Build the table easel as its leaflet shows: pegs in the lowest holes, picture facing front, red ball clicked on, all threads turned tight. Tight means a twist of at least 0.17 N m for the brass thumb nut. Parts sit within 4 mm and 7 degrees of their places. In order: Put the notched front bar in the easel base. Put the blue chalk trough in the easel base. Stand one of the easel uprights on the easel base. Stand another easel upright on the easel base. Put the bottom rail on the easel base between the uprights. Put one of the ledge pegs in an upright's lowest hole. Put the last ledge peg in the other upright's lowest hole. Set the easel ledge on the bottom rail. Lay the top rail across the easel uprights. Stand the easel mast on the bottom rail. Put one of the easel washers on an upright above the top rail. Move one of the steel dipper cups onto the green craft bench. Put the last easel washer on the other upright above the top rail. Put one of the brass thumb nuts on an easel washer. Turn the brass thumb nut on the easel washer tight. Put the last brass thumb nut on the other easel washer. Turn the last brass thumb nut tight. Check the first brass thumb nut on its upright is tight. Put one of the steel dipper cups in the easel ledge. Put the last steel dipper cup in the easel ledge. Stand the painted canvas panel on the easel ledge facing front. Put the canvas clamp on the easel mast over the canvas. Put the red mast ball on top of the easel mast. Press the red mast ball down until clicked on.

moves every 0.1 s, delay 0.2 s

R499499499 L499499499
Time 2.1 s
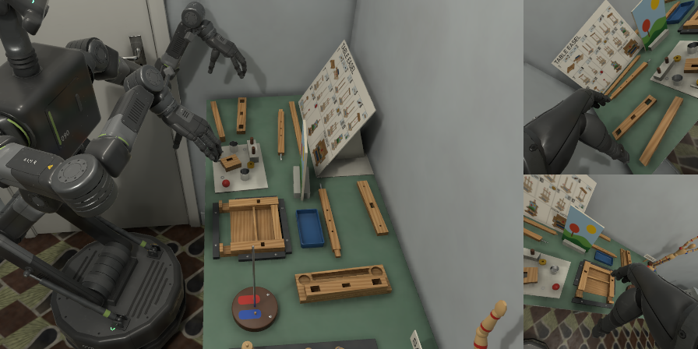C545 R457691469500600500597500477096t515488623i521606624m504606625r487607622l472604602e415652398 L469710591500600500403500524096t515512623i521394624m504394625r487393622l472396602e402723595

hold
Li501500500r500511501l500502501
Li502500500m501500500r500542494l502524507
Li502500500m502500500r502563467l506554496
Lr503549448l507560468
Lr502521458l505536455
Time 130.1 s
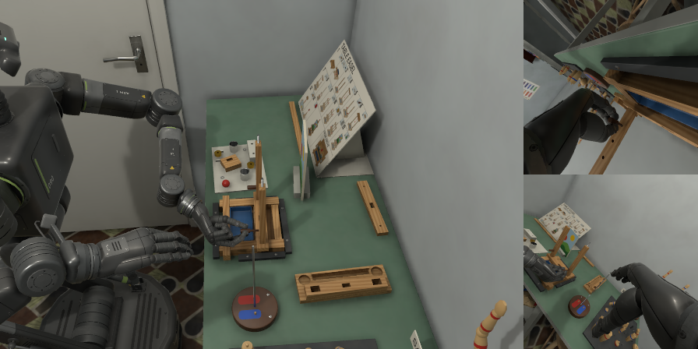C545 R451677371537591521580458544096t515488623i521606624m504606625r487607622l472604602e353666307 L488733433600503502499450587002t514462624i524444626m506445625r489457556l478458552e425701526

L502499501
hold
hold
hold
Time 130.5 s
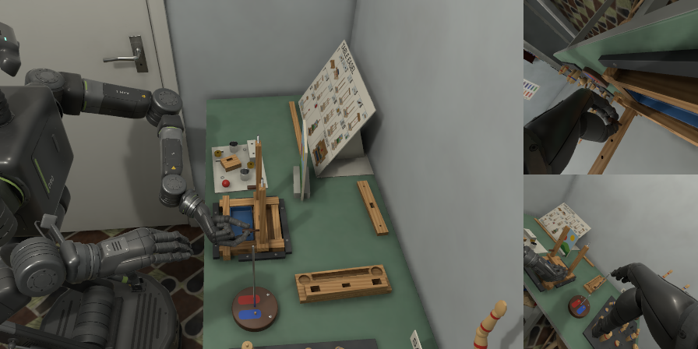C545 R451677371537591521580458544096t515488623i521606624m504606625r487607622l472604602e353666307 L489732433600502502499450587002t514462624i524444626m506445625r489457556l478458552e425700526

hold
L501499500
L503499500
L505499501
L507500502
L507500502
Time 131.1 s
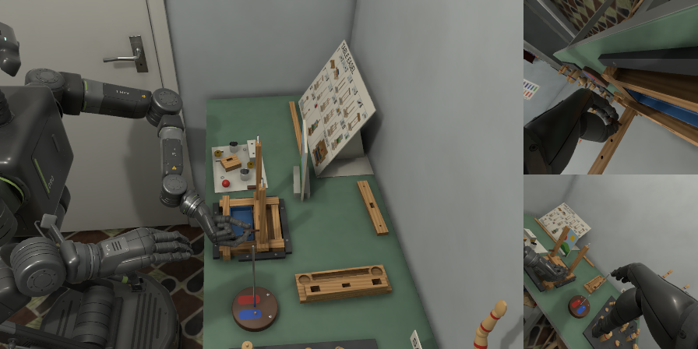C545 R451677371537591521580458544096t515488623i521606624m504606625r487607622l472604602e353666307 L490732433600503502500450587002t514462624i524444626m506445625r489457556l478458552e425700526

L507499501
L506499501
L506499501
hold
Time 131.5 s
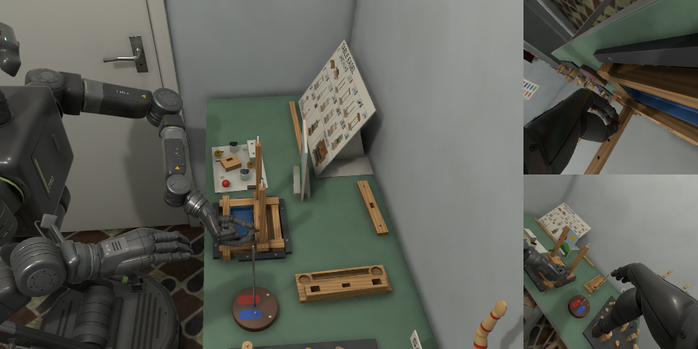C545 R451677371537591521580458544096t515488623i521606624m504606625r487607622l472604602e353666307 L492732433600502502499450587002t514462624i524444626m506445625r489457556l478458552e426700525

hold
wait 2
Rr500499500
Ri501500500m501500500r500480501l501492504
Ri502500500m502500500r501448487l503463506
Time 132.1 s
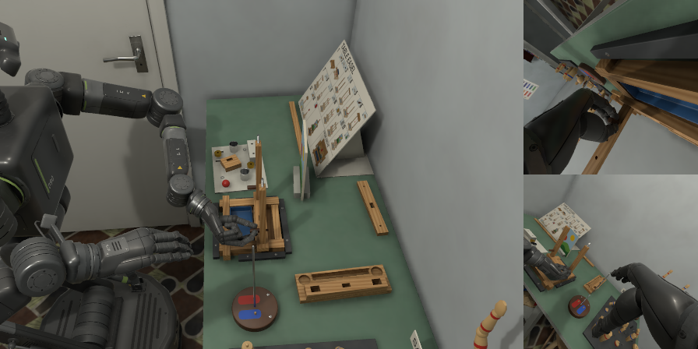C545 R451677371537591521580458544096t515488623i521606624m504606625r487607622l472604602e353666307 L494732433600502502500450587002t514462624i524444626m506445625r489457556l478458552e426699525

Ri502500500r502438457l507439486
Rr502461448l506448460
Rr502488463l504476456
Rr501499488l500497472
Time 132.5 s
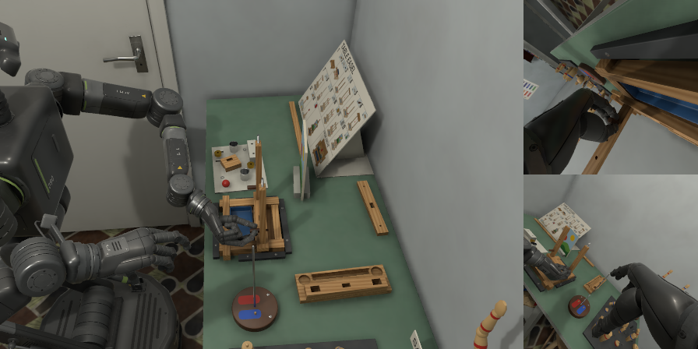C545 R451677371537591521580458544096t515488623i523605624m506606625r489543592l477550599e353666307 L494732433600503502500450587002t514462624i524444626m506445625r489457556l478458552e426699525

Rr500500498l500500492
R500499501500501500500t500502501i500498501m500497500r500500497l500500496 Lt502493498i499506498m500501500
R502500499501507502500t500505501i500495501 Lt501498499i500502499
R505500498502513504500t500502501m500498500l500501498 Lt500501500i500499500m500499500
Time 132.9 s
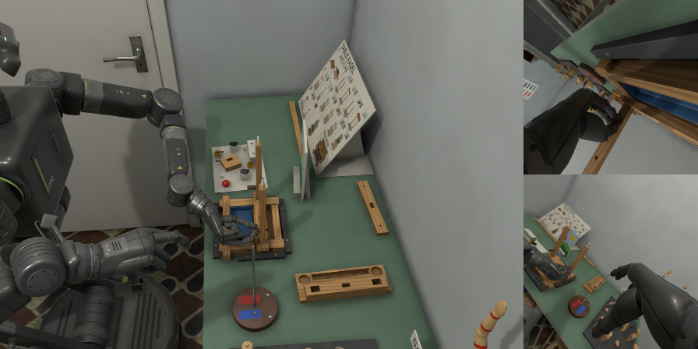C545 R451677371537591521580458543096t515488623i523605624m506606625r490540569l479538562e353666307 L494732433600503502500450587002t514462624i524444626m506445625r489457556l478458552e426699525

R507500497502517505500t500504501i500498500 Lt500501500i499499500m500499500
R508500496503518505500t500512502i500496501m500494500r500500498l501501499 L498499501t500502500i499498500m500498500
R508501496503518504500t500503500i501498500m500498500r500500499l501500500 L487495501t500502500i500498500m500497500
R507501496503519504500t500503500i501496500m500495500 L476489501t500505500i500494500m500493500r500501501l500501501
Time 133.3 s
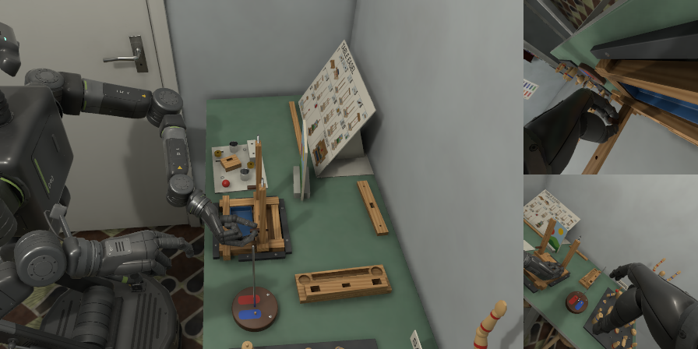C545 R453677370535592517588461528094t515493624i523600625m506603625r490540566l478539559e356665307 L494732433600502502499450587006t514464624i524442626m506444625r489457556l478458552e426699525

R507501496502519505500t500500499i500497499m500495500r500500501 L475476505496498503500t501507500i500491499m500492500r500502504
R507500496502519505500t500503500i500496500 L481462511492497505500i499493499r500501503l501502503
R508500496503518505500t500503500i500496500m501495500 L492451517488495508500i500498500r500501506l501502504e502475519
R508500496503518504500t500504500i500495500m501495500 L499446519486495510500i500501500l501501505e502470520
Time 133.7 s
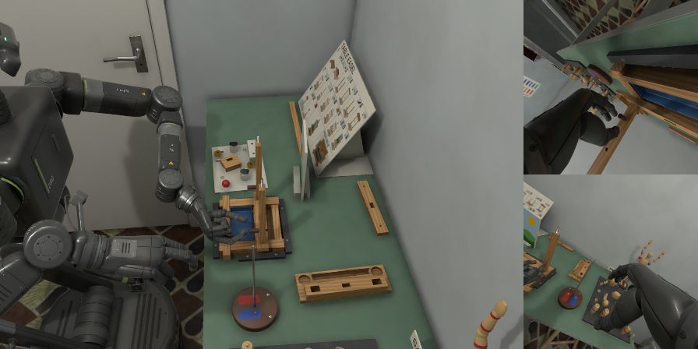C545 R456678367533594512594467503082t515499625i524595625m506596625r490540566l479539559e363664307 L486727434600505503499453588019t515470624i524435625m506436625r490459559l478459553e425699528

R508500495503519504500i500495500m500495500 L503444520485494511500r500501505e501470521
R507501495502519505500t500504500i500495500m500495500 L503445520485495510500r500500502l500500503e499471520
R507500495502518505500t500504500i500495500m500495500 L504445520485495510500r500500502e498471518
R507500496502518505500i500495500m500495500 L504444520484494510500e497470517
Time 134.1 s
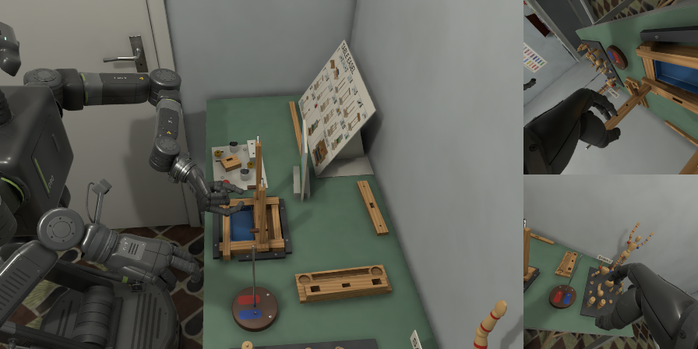C545 R459679365530595508594473478072t516503625i524589625m506591625r490540566l479539559e373664307 L485707442598519508498470595022t515472624i524434625m506435625r490460565l478461558e426689536

R508500496502519505500t500503500i500496500m500495500 L502444521484494511500l501500501
R507501496502518505500t500504500i500495500m500495500 L500446523484494511500
R507501495503518505500i500496500m500495500 L495448525485494511500
R506501496503517505500t500504500i500497500m500496500 L489452527485493511500
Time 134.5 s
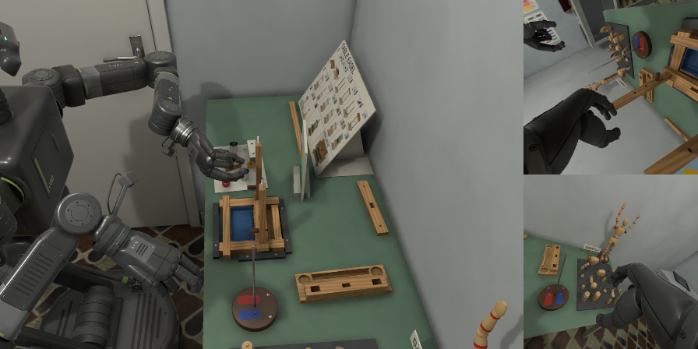C545 R462679363525597505587480455062t515507625i524583625m506584625r490540566l479539559e385664310 L487686449593535509494490599022t515472624i524434625m506435625r490460566l479461560e424677543

R504500498501511503500t500504500 L481457529485492511500
Rt500504500 L476462531485491511500
Ri500498500m500498500 L471466533486491511500
Rt500509499i500495500m500495499r500501498l500500498 L467468535486491511500
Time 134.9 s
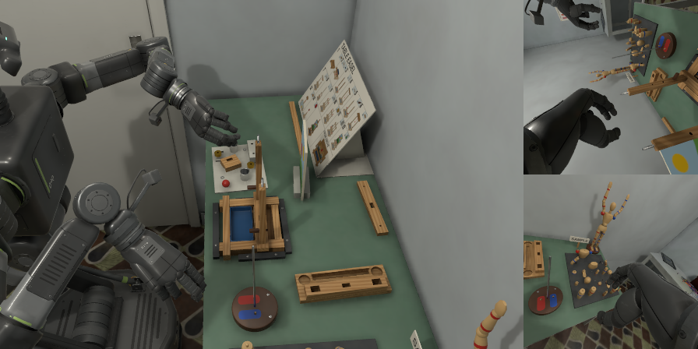C545 R464680361520598504578486439053t516512625i524580625m506580625r490540566l479539559e394664313 L482669460586550509484509598022t515472624i524434625m506435625r490460566l479461560e420668550

Rt499501500i500501500m500501500r500501500l499500500 L465470536486491511500
Ri500502500m500502500l500500501 L464471536486491511500
Rt500497500r500500501l500500501 L465472536486491511500e468486526
L467475536486490511500
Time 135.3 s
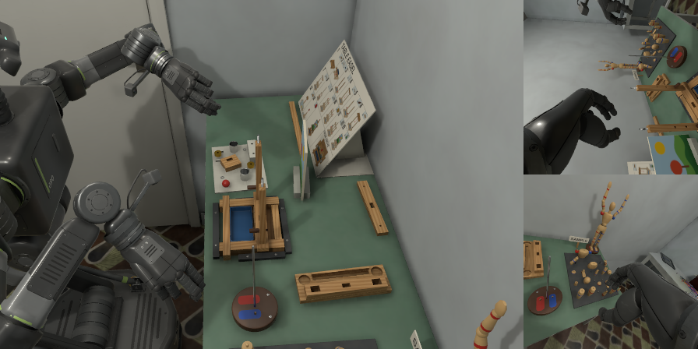C545 R464680361520598503578486439047t515516624i524578625m506578625r490541566l478539559e394664313 L468657473576564508470524592022t515472624i524434625m506435625r490460566l479461560e411663560

L469482537486490512500
L471490538486490511500
L475501539486489511500
L479511540486488510500
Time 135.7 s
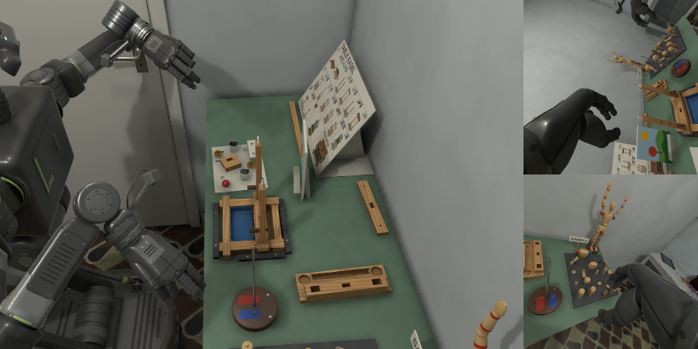C545 R464680361520598503578486439050t515515624i524579625m506579625r490541566l479539560e394664313 L455649487565576504454535582022t515472624i524434625m506435625r490460566l479461560e399659569

L483521541486488510500
L485528541487488509500
L486532542487488509500
L487534542487488509500
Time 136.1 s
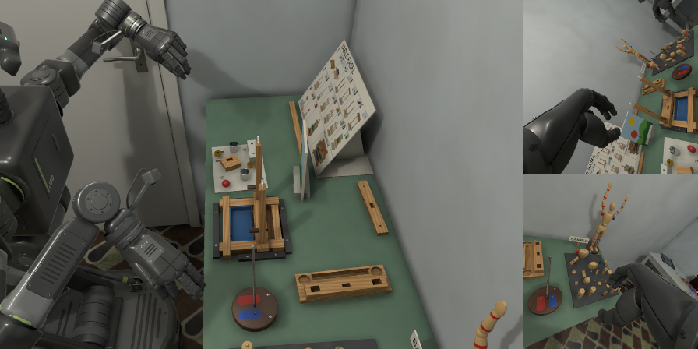C545 R464680361520598503578486439050t515514624i524579625m506579625r490541566l479539560e394664313 L447655502555584498438543566022t515472624i524434625m506435625r490460566l479461560e379663579

L488535542487487509500
L488534541487487509500e432489492
L489531537488489508500e444490489
L491526531490491507500e459495490
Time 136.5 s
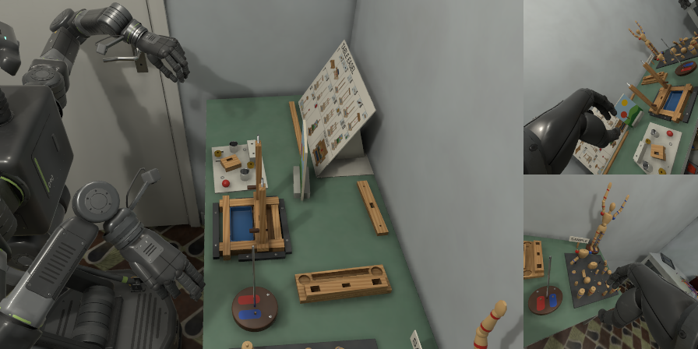C545 R463680362520598503578486439050t515514624i524579625m506579625r490541566l479539560e394664313 L441668518545589491423544546022t515472624i524434625m506435625r490460566l479461560e348663582

L496515518e479496494
L499506507498498502500
hold
hold
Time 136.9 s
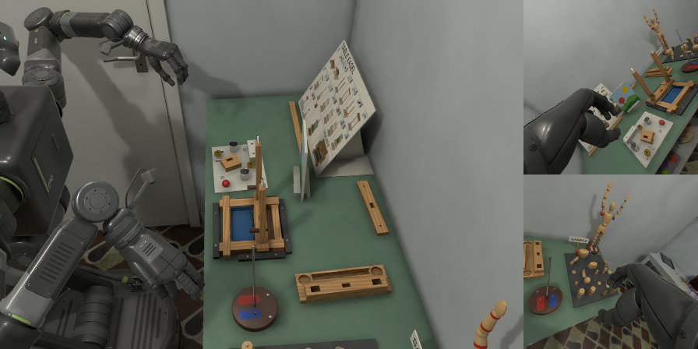C545 R463680362521598503578486439050t515514624i524579625m506579625r490541566l479539560e394664313 L438677528540590485416543533022t515472624i524434625m506435625r490460566l479461560e331660578

L501499500
L501499500
hold
R500499499 L502499499
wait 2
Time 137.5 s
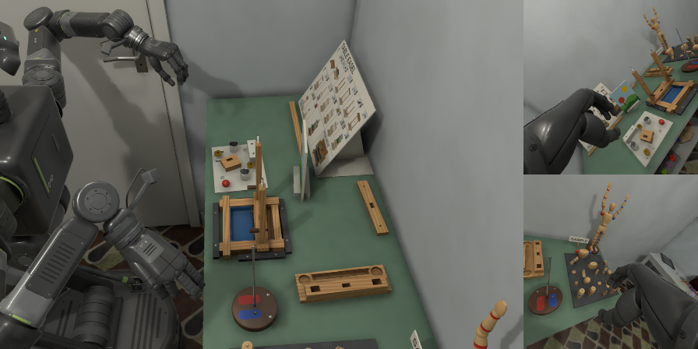C545 R463680362521598503578486439050t515514624i524579625m506579625r490541566l479539560e394664313 L438677528539591485415542532022t515472624i524434625m506435625r490460566l479461560e331660578

hold
L501500500
B502498506
B505494518
B509488531
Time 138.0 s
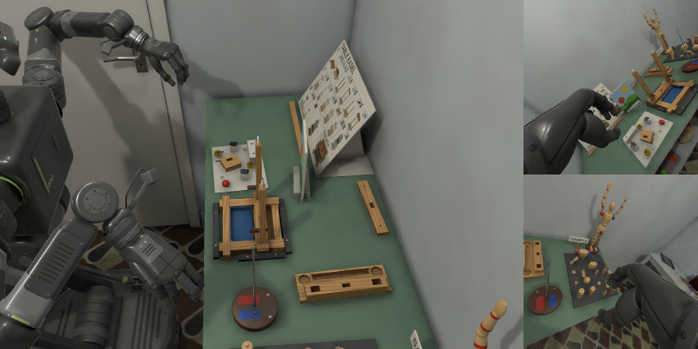C545 R463680361521598503578486439050t515514624i524579625m506579625r490541566l479539560e394664313 L438677528539591485415542532022t515472624i524434625m506435625r490460566l479461560e331660578

B512484542
B515480552
B518478561
B521476569
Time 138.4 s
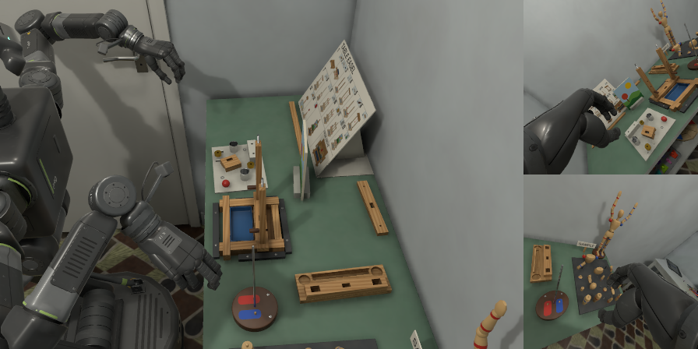C545 R473679367520598505583485445050t515514624i524579625m506579625r490541566l479539560e408664313 L434677531541591488413543525022t515472624i524434625m506435625r490460566l479461560e324660572

B522474573
B523472577
B523473577
B523474576
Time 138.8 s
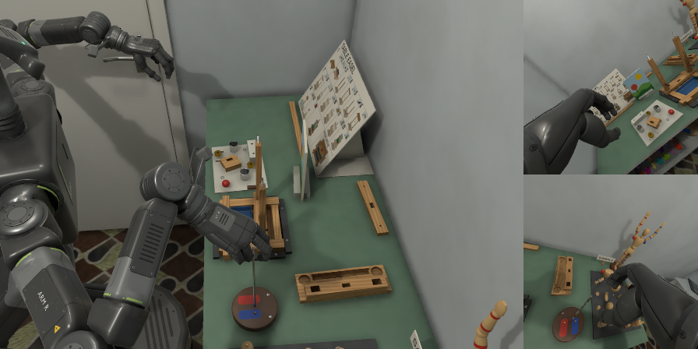C545 R496679383519598509592486463050t515514624i524579625m506579625r490541566l479539560e443664317 L425677536542591496410542507022t515472624i524434625m506435625r490460566l479461560e309660555

B521475572
B520476566
B518478560
B514482549
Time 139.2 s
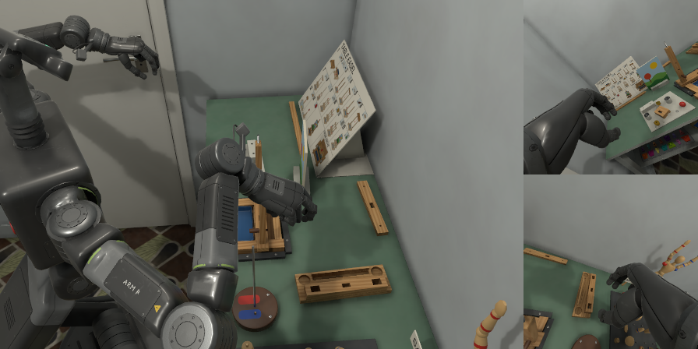C545 R517680406516598513598486484050t515514624i524579625m506579625r490541566l479539560e480664330 L414677539542591506410542487022t515472624i524434625m506435625r490460566l479461560e296660531

B511486539
B508491526
B504495514
hold
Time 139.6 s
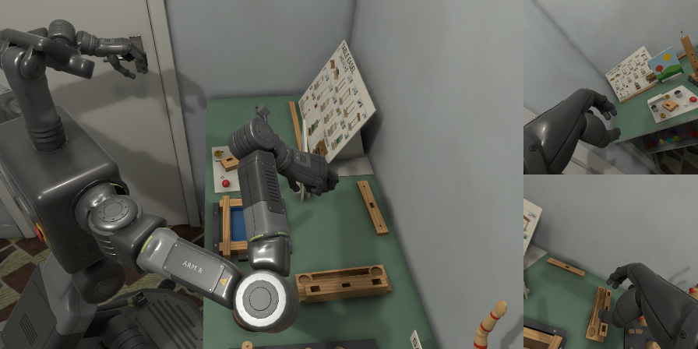C545 R529680425514598515599486500050t515514624i524579625m506579625r490541566l479539560e504664344 L406677540540591512413542473022t515472624i524434625m506435625r490460566l479461560e290660514

hold
L499499500
R501500500
hold
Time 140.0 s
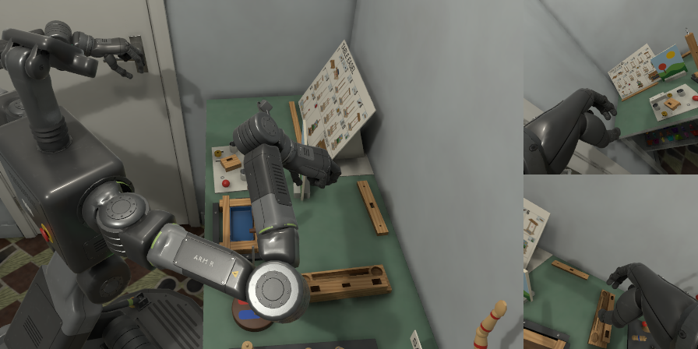C545 R530680428514598515599486502050t515514624i524579625m506579625r490541566l479539560e507664347 L404677541540591513414542471022t515472624i524434625m506435625r490460566l479461560e290660511

hold
hold
hold
R507506498499507501500
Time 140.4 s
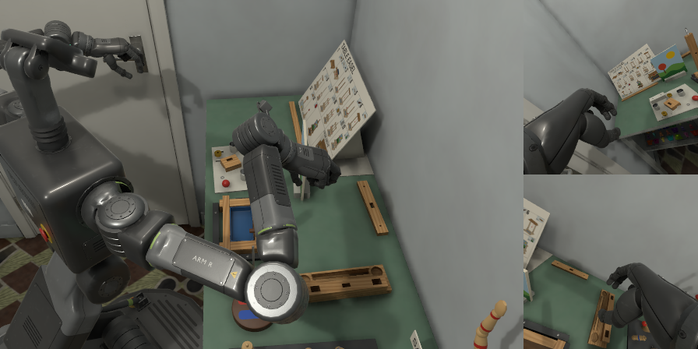C545 R530680428514598515599486502050t515514624i524579625m506579625r490541566l479539560e507664346 L404677541540591513414542471022t515472624i524434625m506435625r490460566l479461560e290660511

R513513496499514503500
R518518495498519504500
R518518495498520504500
R518519494498520504500
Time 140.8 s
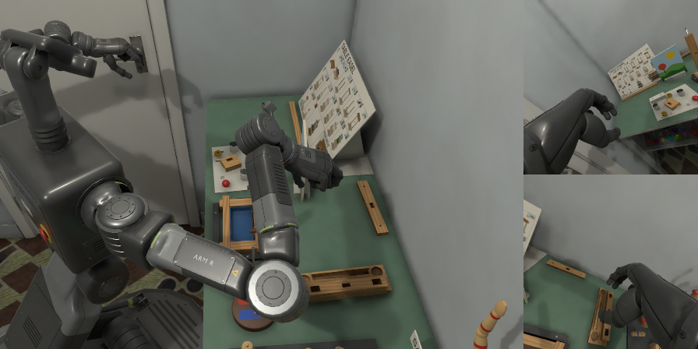C545 R532682427513598514599487494050t515514624i524579625m506579625r490541566l479539560e508664348 L404677541540591513414542471022t515472624i524434625m506435625r490460566l479461560e290660511

R517519493499519504500
R516521491499519503500
R515522491499520503500e503497507
R515523490499520503500e502492505
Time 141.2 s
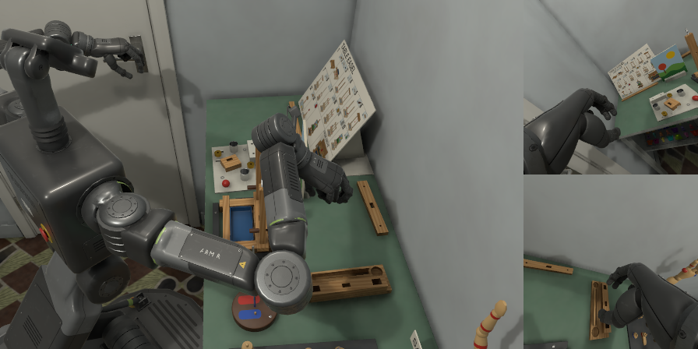C545 R539689425511599508595492468050t515514624i524579625m506579625r490541566l479539560e510666353 L404677541540591513414542471022t515472624i524434625m506435625r490460566l479461560e290660511

R515522488499520503500e502493505
R513524487499520503500e502498505
R512526487499520503500e502500505
R511526486500519502500e501501503
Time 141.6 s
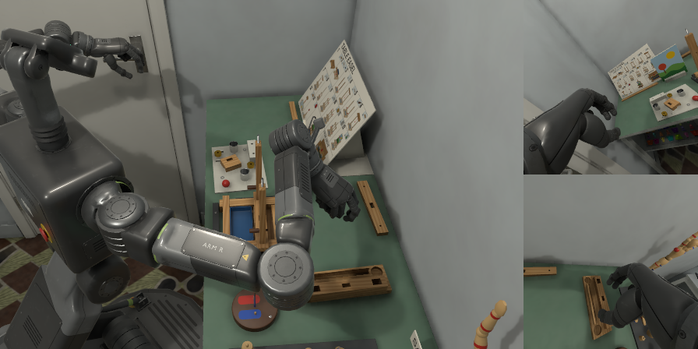C545 R544698420508600505583496444050t515514624i524579625m506579625r490541566l479539560e511665355 L404677541540591513414542471022t515472624i524434625m506435625r490460566l479461560e290660511

R511528484500519502500e501504503
R510530483499520502500
R510529483499520502500
R509530483500520502500
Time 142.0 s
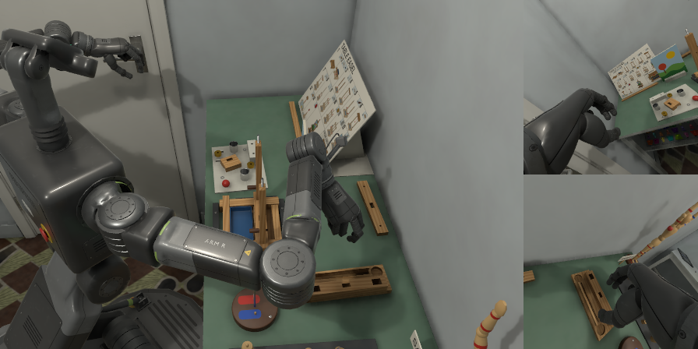C545 R549709415506600502565498424050t515514624i524579625m506579625r490541566l479539560e512666356 L404677541540591513414542471022t515472624i524434625m506435625r490460566l479461560e290660511

R510529483500520502500
R510529483500519502500
R510529483500519502500
R509530483500519502500
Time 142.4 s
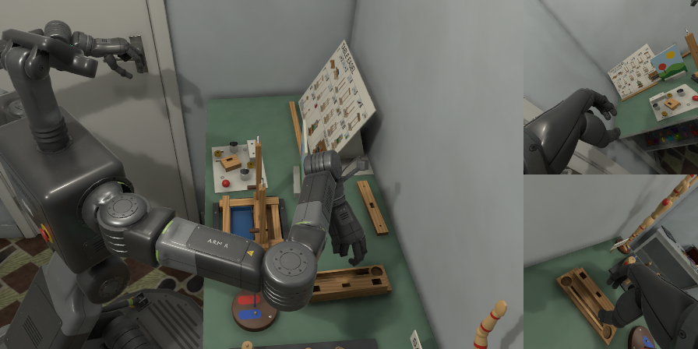C545 R552721408503600501543499409050t515514624i524579625m506579625r490541566l479539560e512669358 L404677541540591513414542471022t515472624i524434625m506435625r490460566l479461560e290660511

R508532485500518502500
R506531489499513501500
R504527495
R501517498500502500500
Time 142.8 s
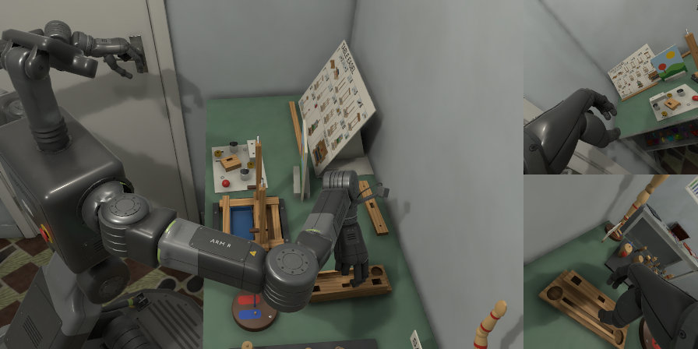C545 R556733401500600500518500402050t515514624i524579625m506579625r490541566l479539560e513673360 L404677541540591513414542471022t515472624i524434625m506435625r490460566l479461560e290660511

hold
hold
R500499500
hold
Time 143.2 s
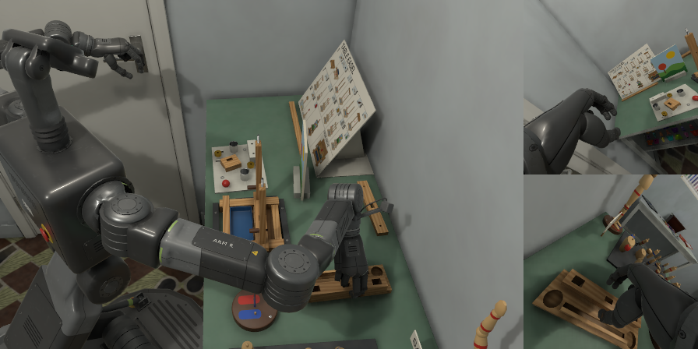C545 R557741400500600500512500401050t515514624i524579625m506579625r490541566l479539560e513676361 L404677541540591513414542471022t515472624i524434625m506435625r490460566l479461560e290660511

R501504501
R501511501
R500516500
R500516500
R500511500
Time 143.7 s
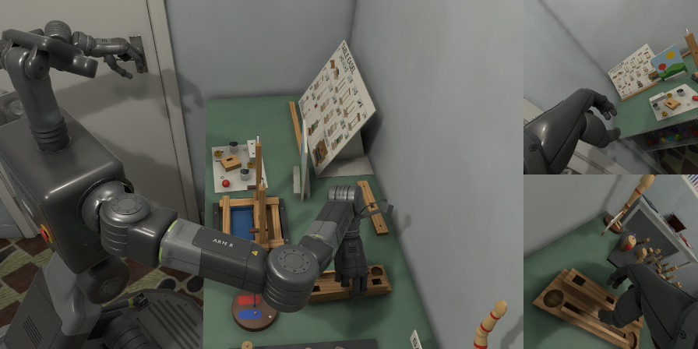C545 R557742400500600500512500401050t515514624i524579625m506579625r490541566l479539560e513676362 L404677541540591513414542471022t515472624i524434625m506435625r490460566l479461560e290660511

hold
hold
hold
Rt500506500i500495500m500495500
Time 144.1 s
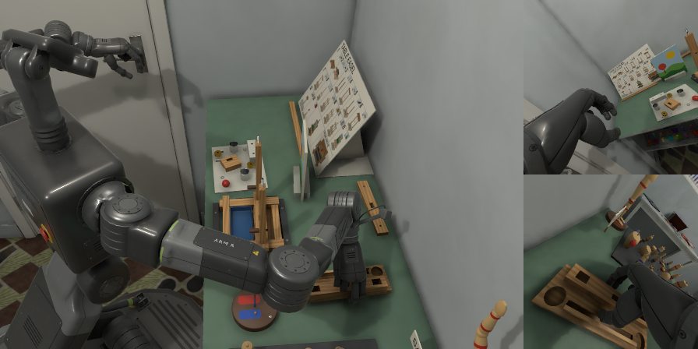C545 R557747400500600500512500401050t515514624i524579625m506579625r490541566l479539560e513678362 L404677541540591513414542471022t515472624i524434625m506435625r490460566l479461560e290660511

hold
Ri500495500m500495500
Rt500504500i500495500m500495500
Rt500504500i500495500m500495500
Ri500495500m500495500
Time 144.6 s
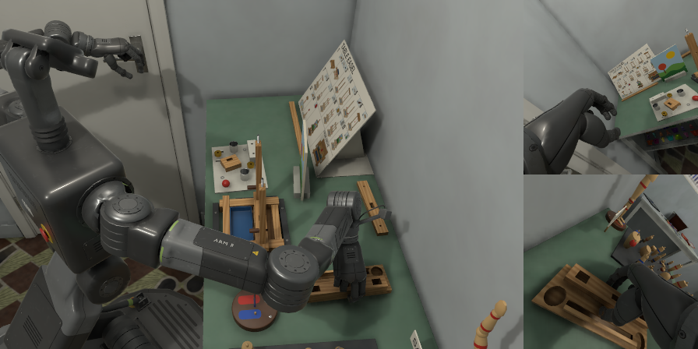C545 R557747400500600500512500401040t515520624i524574625m506574625r490541566l479539560e513678362 L404677541540591513414542471022t515472624i524434625m506435625r490460566l479461560e290660511

Rt500504500i500495500m500495500
Rt500504500i500499500m500501500
Rt499500500i500499500m500499500
Rt500510497i499494498m500494498r500500499l500500499
